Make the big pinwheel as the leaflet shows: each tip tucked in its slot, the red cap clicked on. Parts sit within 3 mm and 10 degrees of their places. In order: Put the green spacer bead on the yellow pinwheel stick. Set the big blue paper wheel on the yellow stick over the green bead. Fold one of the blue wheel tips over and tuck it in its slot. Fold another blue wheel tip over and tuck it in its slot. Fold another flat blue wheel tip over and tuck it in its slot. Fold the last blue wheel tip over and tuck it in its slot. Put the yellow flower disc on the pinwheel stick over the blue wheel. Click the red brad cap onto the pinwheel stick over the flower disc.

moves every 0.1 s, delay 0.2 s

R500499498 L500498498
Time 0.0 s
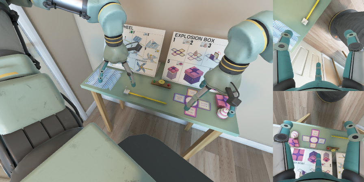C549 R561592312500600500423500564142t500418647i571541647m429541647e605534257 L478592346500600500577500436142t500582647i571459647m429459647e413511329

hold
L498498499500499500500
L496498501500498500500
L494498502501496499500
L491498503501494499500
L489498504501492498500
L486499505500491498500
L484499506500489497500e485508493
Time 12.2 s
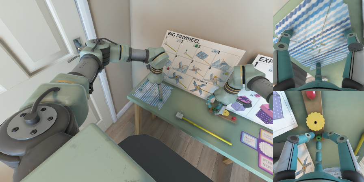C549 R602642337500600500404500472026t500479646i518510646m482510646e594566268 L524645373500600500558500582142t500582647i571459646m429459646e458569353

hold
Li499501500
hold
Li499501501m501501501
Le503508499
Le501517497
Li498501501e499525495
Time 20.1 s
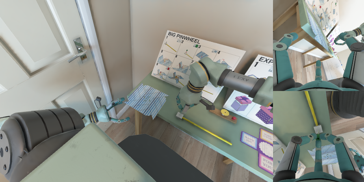C549 R555629328499600500401499486010t500486646i511506646m489506646e593556270 L479648343591500541500400500119t500568646i558466647m441466647e384603284

R500505498 L507498502t500493500i490506500m510506500e503500509
R500505498 L507498502500499500500t500492500i490506500m510506500e504501508
R500505498 L507498502t500492500i490506500m510506500
R500505499 L507498501t500492500i490506500m510506500
R500505499 L508498502t500492500i490506500m510506500
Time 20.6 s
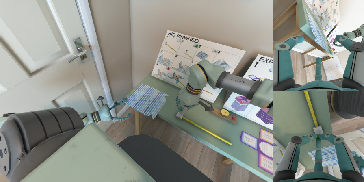C549 R555632328499600500401499486010t500486646i511506646m489506646e593558270 L482648344591500541500400500090t500558647i544475647m456475647e385603288

R500505499 L507499501t500492500i490506500m511506500
R500505498 L507499502t500488500i489506500m511506500
R500505498 L507498502t500488500i489506500m511506500
R500505498 L507498502t500488500i489506500m511506500
R500505499 L507498501t500488500i489506500m511507500
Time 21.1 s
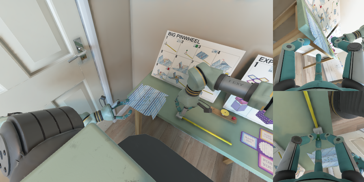C549 R555635328499600500401499486010t500486646i511506646m489506646e592560271 L485649346591500541500400500055t500543647i527484647m472484647e387605289

R500505499 L507498501t500488500i495503500m505503500
R500505499 L507498502t500488500i495503500m505503500
R500504499 L507498502t500488500
R500505498 L507499502t500498499i495503498m506503498
R500505498 L507499501t500499500i499501500m502501500
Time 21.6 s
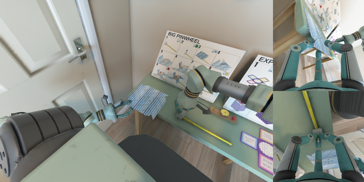C549 R555638328499600500401499486010t500486646i511506646m489506646e592562271 L487648347591500541500400500028t500526647i517490647m482490647e388606290

R500505498 L505499501t500498500i497502499m503502499
R500505499 Lt500492498i493504497m507504497
R500503499 L501498499t500499500i501499500m499499500
Lt500499501
hold
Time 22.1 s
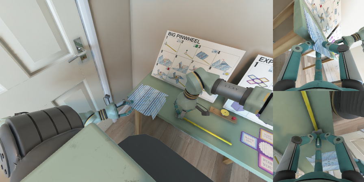C549 R554640328499600500401499486010t500486646i511506646m489506646e592563271 L490649348591500541500400500015t500518646i512493646m488493646e389607291

Li502499501
Lt500499500
hold
Rt500505498i494496497m507496496 Lt500494499i496502500m504503500
Rt500501500i499499500m501499500
Rt500499500i501501500m499501500 Lt500494500i496503500m504503500
Rt500498500i502501500m498501500 Lt500496500i496503500m505503500
